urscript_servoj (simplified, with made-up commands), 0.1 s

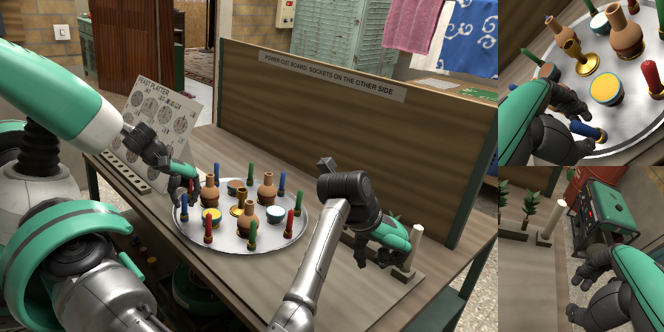R joints 111 88 -75 110 -109 80 -129, 526 -437 167, 10 7 -99, 88 -46 5, 23, tips 15 28 124, 24 66 125, 6 66 125, -10 40 66, -22 39 59. L joints 109 46 -84 137 63 -89 83, 424 54 77, 0 -2 -100, -99 13 0, 20, tips 14 -28 124, 25 -62 126, 6 -64 126, -10 -42 58, -22 -41 52. Torso joints 153. Base. Camera -29 -672 620, 61 65 -45, 75 -65 7
right: servoj([1.9457, 1.5402, -1.3082, 1.9269, -1.8954, 1.3978, -2.2577])
right: rq_move(193)
right: set_thumb([0.015, 0.028, 0.124])
right: set_index([0.024, 0.066, 0.125])
right: set_middle([0.006, 0.066, 0.125])
right: set_ring([-0.010, 0.040, 0.066])
right: set_little([-0.022, 0.039, 0.059])
left: servoj([1.9058, 0.8105, -1.4584, 2.3968, 1.1029, -1.5552, 1.4548])
left: rq_move(202)
left: set_thumb([0.014, -0.028, 0.124])
left: set_index([0.025, -0.062, 0.126])
left: set_middle([0.006, -0.064, 0.126])
left: set_ring([-0.010, -0.042, 0.058])
left: set_little([-0.022, -0.041, 0.052])
set_torso([0.153])
set_base([0.000, 0.000, 0.0000])

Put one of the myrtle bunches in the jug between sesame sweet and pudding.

right: servoj([1.9115, 1.4828, -1.3253, 1.9169, -1.9978, 1.3989, -2.0489])
right: rq_move(194)
right: set_index([0.023, 0.066, 0.125])
right: set_middle([0.006, 0.067, 0.125])
right: set_little([-0.021, 0.039, 0.059])
left: servoj([1.9419, 0.8029, -1.4017, 2.3738, 1.1801, -1.5833, 1.4231])
left: rq_move(187)
left: set_thumb([0.015, -0.027, 0.124])
left: set_index([0.024, -0.067, 0.126])
left: set_middle([0.006, -0.068, 0.126])
left: set_ring([-0.010, -0.040, 0.063])
left: set_little([-0.022, -0.040, 0.057])
set_base([0.000, 0.000, -0.0001])
